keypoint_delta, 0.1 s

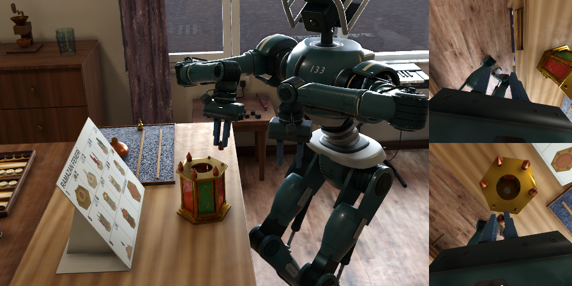R -3 670 1444, -12 97 -22, -88 -1 47, 16. L 187 683 1331, 0 100 0, -94 0 33, 40. Base. Camera 880, -1 42 91, 100 3 0

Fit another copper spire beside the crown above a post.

R502508474488499504515499487 L500500500500500500500501500 B500500500
